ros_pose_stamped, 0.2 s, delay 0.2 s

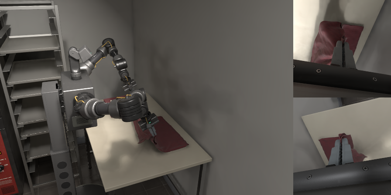R 438 -364 272, 38 2 -93, -93 -4 -38, 3. L 494 237 262, 37 1 -93, 93 3 37, 3. Base. Camera -16 -1478 1079, 31 85 -43, 94 -34 1
right_pose: {position: {x: 0.4376, y: -0.3643, z: 0.2723}, orientation: {x: -0.709, y: 0.678, z: -0.133, w: 0.138}}
right_gripper: {position: 0.0032}
left_pose: {position: {x: 0.4940, y: 0.2372, z: 0.2623}, orientation: {x: 0.681, y: 0.707, z: 0.136, w: 0.131}}
left_gripper: {position: 0.0028}
base: {forward: 0.0000, left: 0.0000, turn_left: 0.000}

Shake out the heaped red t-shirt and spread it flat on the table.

right_pose: {position: {x: 0.4368, y: -0.3643, z: 0.2562}, orientation: {x: -0.710, y: 0.679, z: -0.129, w: 0.135}}
right_gripper: {position: 0.0000}
left_pose: {position: {x: 0.4942, y: 0.2371, z: 0.2461}, orientation: {x: 0.681, y: 0.707, z: 0.136, w: 0.131}}
left_gripper: {position: 0.0000}
base: {forward: -0.0001, left: 0.0000, turn_left: 0.000}
